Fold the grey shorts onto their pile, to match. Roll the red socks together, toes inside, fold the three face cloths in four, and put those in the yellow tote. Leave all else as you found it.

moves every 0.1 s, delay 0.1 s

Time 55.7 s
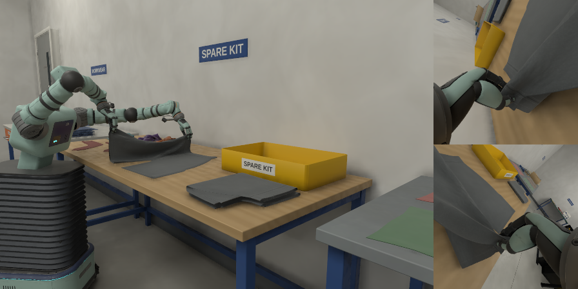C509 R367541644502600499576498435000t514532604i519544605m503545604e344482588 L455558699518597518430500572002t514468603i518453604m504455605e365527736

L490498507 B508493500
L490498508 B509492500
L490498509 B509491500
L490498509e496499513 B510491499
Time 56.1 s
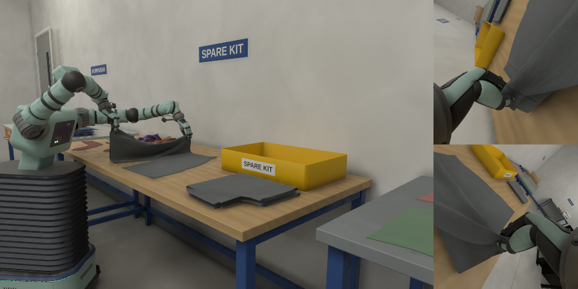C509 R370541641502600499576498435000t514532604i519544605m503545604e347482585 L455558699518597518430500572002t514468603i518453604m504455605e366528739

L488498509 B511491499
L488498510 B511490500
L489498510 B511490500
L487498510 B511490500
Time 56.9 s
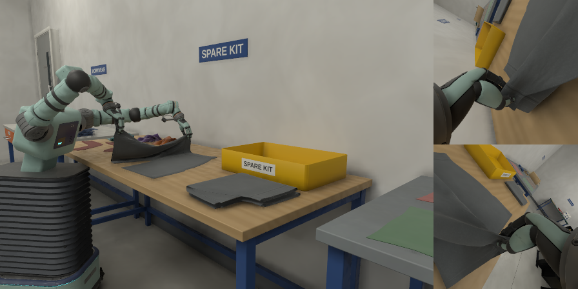C509 R379541631502600499576498435000t514532604i519544605m503545604e356482575 L455558699519597518430500572002t514468603i518453604m504455605e369527744

L487497512 B513488500
L487498512 B512488500
L487498511 B512489499
L487498511 B513489499
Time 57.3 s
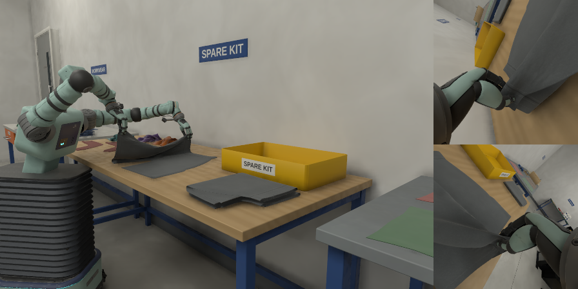C509 R384542626502600499576498435000t514532604i519544605m503545604e361482569 L455558699519597518430500572002t514468603i518453604m504455605e369527745

L488498511 B513489500
L488498511 B512489500
L488498511 B512489500
L488497510 B511489500
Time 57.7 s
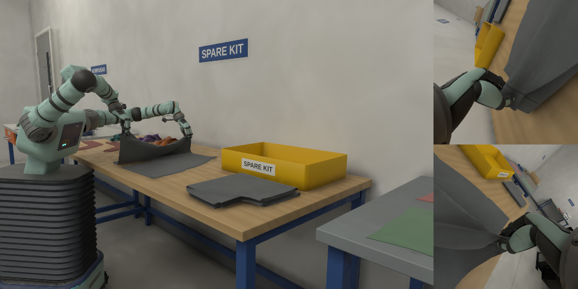C509 R389541621502600499576498435000t514532604i519544605m503545604e367482564 L455558699519597518431500572002t515468603i518453604m504455605e370526745

L488498509 B511490500
L488498510 B511491500
L490498510 B510491500
L491499509 B510491500
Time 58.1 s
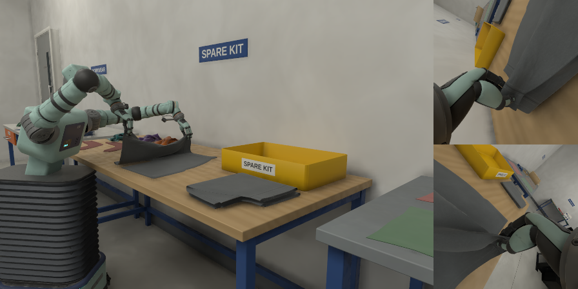C509 R394541616502600499576498435000t514532604i519544605m503545604e371482559 L455558699519597518431500572002t515468603i518453604m504455605e370525745

L490498508 B510491500
L491498507 B509492500
L491498507 B508492500
L491498507 B507493499
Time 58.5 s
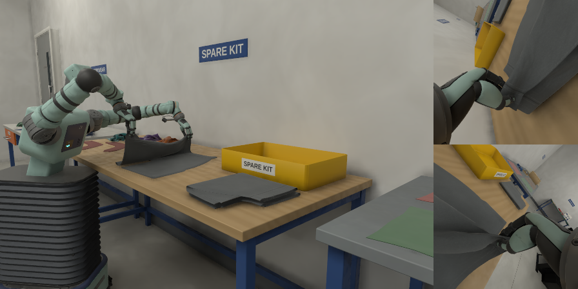C509 R398541612502600499576498435000t514532604i519544605m503545604e375482555 L456558698518597518431500572002t515468603i518453604m504455605e369525745

L492497506 B507494499
L493498505 B506495500
L495499504 B505495500
L495498504 B505495500
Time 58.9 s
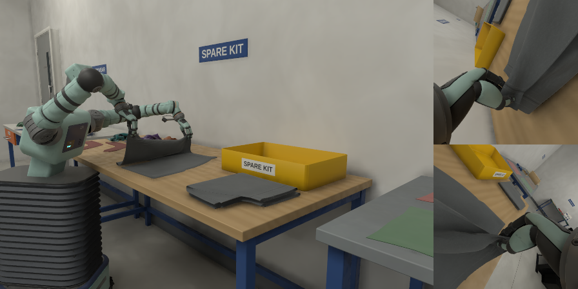C509 R401541609502600499576498435000t514532604i519544605m503545604e378482552 L455558698518597518431500572002t515468603i518453604m504455605e369523744

L495497503 B504496500
L496498502 B503497500
L497498502 B502498500
L498498501
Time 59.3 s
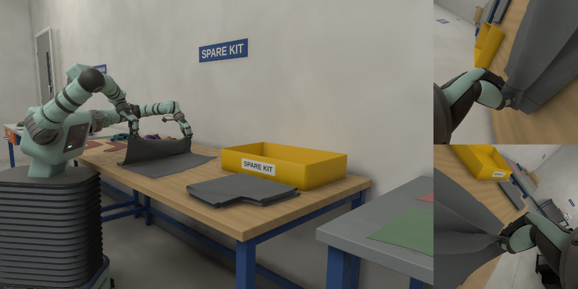C509 R403542607502600499576498435000t513532604i519544605m503545604e380482550 L456558698518597518431500572002t515468603i518453604m504455605e369523743

L498498500 B501500500
hold
hold
hold
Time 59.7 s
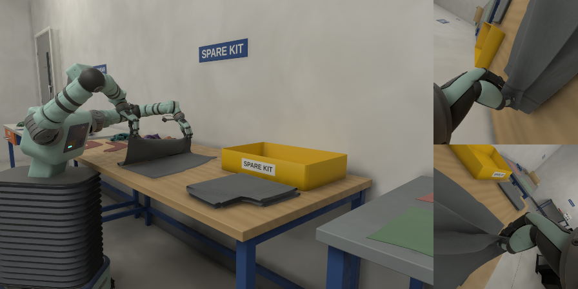C509 R403541607502600499576497435000t513532604i519544605m503545604e380482550 L456558698518597518431500572002t515468603i518453604m504455605e369523743

hold
hold
R502501496 L501498497
R505505492500501500500 L505499494499500501500
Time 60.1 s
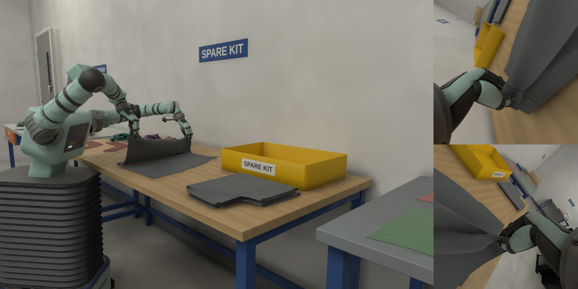C509 R403541606502600499576497435000t513532604i519544605m503545604e380482550 L456558698518597518431500572002t515468603i518453604m504455605e369523743

R508509488 L508500491
R510511486501501501500 L510500489499500501500
R511512485501502501500 L511501489498500501500
R510513485 L510502489498499502500
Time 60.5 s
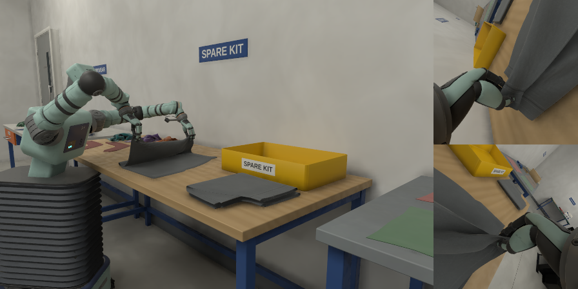C509 R407546602501600499575499433000t513532604i519544605m503545604e381485546 L460559694516597516431500572002t515468603i518453604m504455605e373525740

R510513487500502500500 L509502489498499502500
R509513487 L509503490498500501500
R508515488500501500500 L509504491499500501500
R508515489501501500500 L509505490499500501500
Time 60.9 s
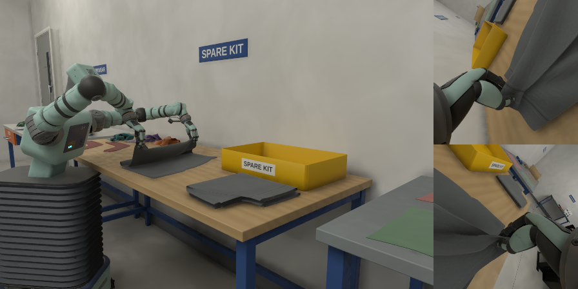C509 R412552597500600499573499432000t513532604i519544605m503545604e383489542 L464561690513598513430500572002t515468603i518453604m504455605e379527736

R508515489 L509506490
R507516489 L508506491
R506517490 L508507491
R506517491 L507509491
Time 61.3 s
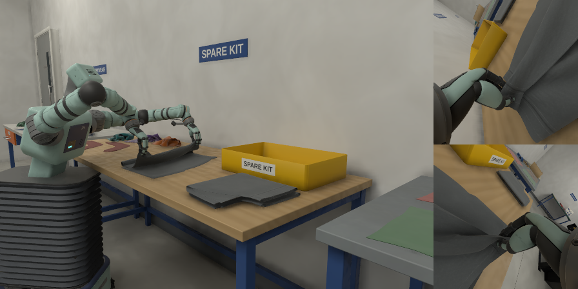C509 R416561592500600500572500431000t513532604i519544605m503545604e384494539 L469565686512599512430500572002t515468603i518453604m504455605e383530732

R506518491 L507511492
R505519491 L507513492
R505519492 L507514492
R504519492 L506513493
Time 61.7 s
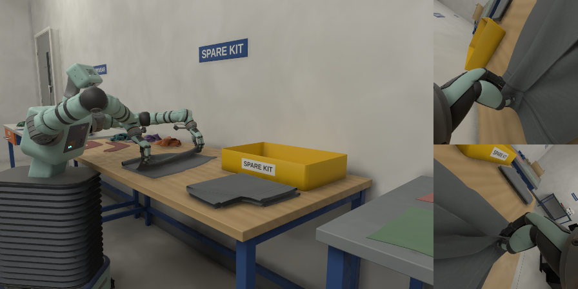C509 R419570588500600500572500431000t513532604i519544605m503545604e386500536 L473571682512599512430500572002t515468603i518453604m504455605e387533728

R503516494e505517497 L504511494
R501511496 L502508496
R500505498 L501503497
R499500499
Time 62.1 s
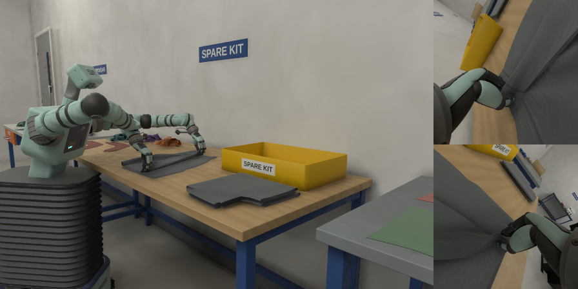C509 R421576587500600500572500431000t513532604i519544605m503545605e387505535 L475576680512599512430500572002t515468603i518453604m504455605e389536725

hold
hold
hold
R500500498498500499500 L500499498498500499500i498514494
R502500496496500497500t501514494i498493496m501501499 L501500496496500497500t500487495i499505498m500501498
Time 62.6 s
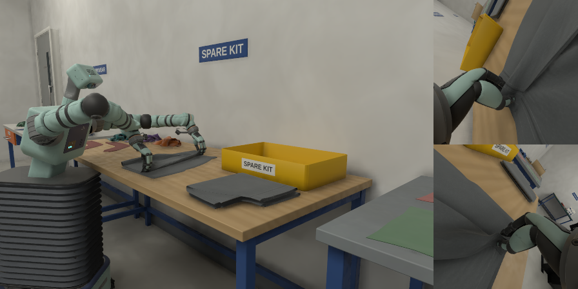C509 R421576587500600500572500431000t513532604i519544605m503545605e388505535 L475576680512598512430500572002t515468603i518453604m504455605e389536725

R503500495495500495500t500492500i499513500m501516501 L503500495494501495500t499509501i500488501m500485501
R504501494494500493500t499476501i500525500m500521501e502493512 L504499493492502495500t499524501i501477501m500477500
R505501493493500492500t500472501i500528500m500524500e502490516 L504500492492502495500t498528501i500476500m500479499
R506499493493500493500i500519500m500515500e501488516 L505499492492501494500t499526500m500484499
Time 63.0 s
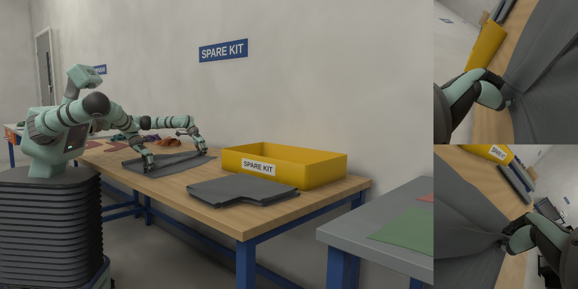C509 R423577584507599493572490431018t513526604i518555606m503558605e388503538 L477576678518598503432510572020t514474604i518442605m503443606e388539726

R506499493494500494500t500485499i500507500e502491514 L506500492493501494500t499519499i500494500m500492500
R507499493494500494500t500489499i500501500m500502500e502495512 L506500492494501494500t500515498i500499500
R507499492494500494500t500493499e502497511 L507501491494501494500
R508500491494500494500e501495512 L508501491494501494500i500501500
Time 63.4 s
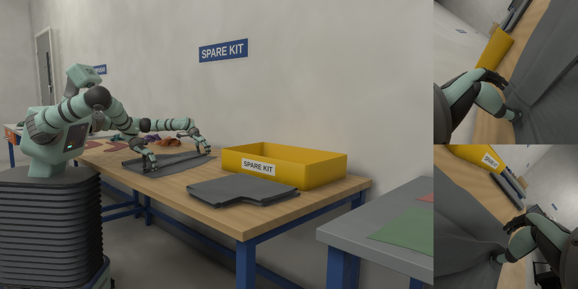C509 R426576581517597484570477433057t513503604i518573606m503573605e388498544 L480575674526596493434523572059t512499604i518427605m503427605e388542725

R509500490494500494500t500501500e501495514 L508501490494501494500t501500500
R509500490494500494500t500503500e501496513 L509502490494501494500t501496501
R510501489495500495500t499504501e502501508 L509502489495501495500t502493501
R509501489496500496500t499504501 L509503489497501497500t502492501
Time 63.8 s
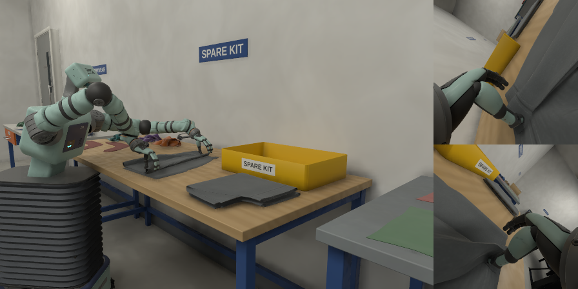C509 R429575578525594477568466435060t513500604i518572606m503573605e388495548 L483574670534593484438534570064t511504603i518428605m503427606e389546723

R509501489497500497500t499505501 L509503488497501497500t502493501
R509501489498501498500t499506500 L509501489t502494501
R509500489498501498500t499506500 L509501489498501498500
R509500489497500498500t499505500 L508501489498501497500t502497501
